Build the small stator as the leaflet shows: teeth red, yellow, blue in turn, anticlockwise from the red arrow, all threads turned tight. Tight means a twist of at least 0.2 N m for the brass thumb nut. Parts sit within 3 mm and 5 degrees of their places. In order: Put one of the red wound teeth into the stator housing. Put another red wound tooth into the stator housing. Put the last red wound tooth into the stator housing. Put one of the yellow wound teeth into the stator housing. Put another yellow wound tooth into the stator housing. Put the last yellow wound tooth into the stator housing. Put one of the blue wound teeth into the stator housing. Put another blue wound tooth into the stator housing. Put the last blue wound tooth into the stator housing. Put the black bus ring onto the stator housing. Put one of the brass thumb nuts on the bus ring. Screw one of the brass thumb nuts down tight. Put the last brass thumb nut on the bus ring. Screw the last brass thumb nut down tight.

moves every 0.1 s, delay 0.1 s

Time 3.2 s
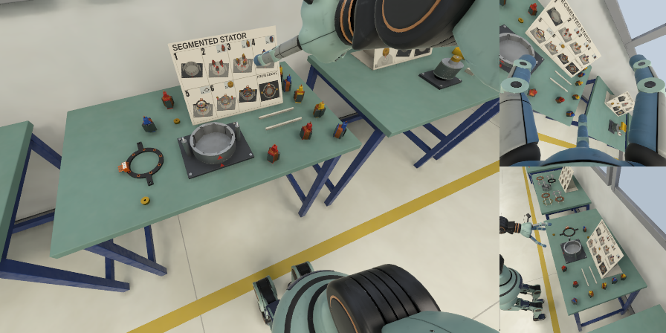C555 R521543352476547585582464544142t500418647i571541647m429541647e558511214

hold
R500497500
R500489500e500491500
R500480500e500482500
R500475502501500500500e500478500
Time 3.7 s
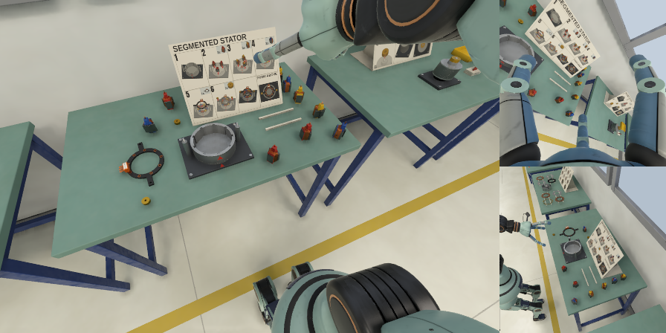C555 R521541352476547585582464543142t500418647i571541647m429541647e558512215

R499474502e500479500
R500476500e500480500
R500481499e500481500
R500489500499500500500e500483501
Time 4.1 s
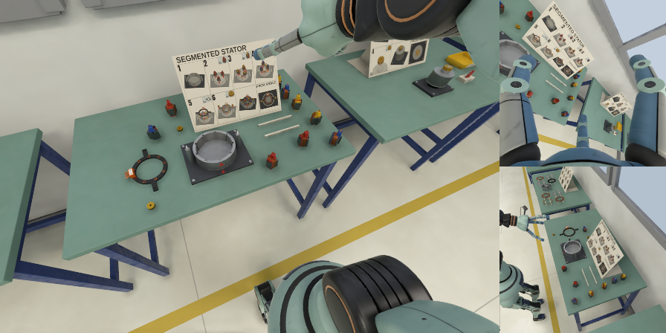C555 R521541353476546585582463543142t500418647i571541647m429541647e558514215

R500497501e500489501
hold
hold
R501499496500500500500
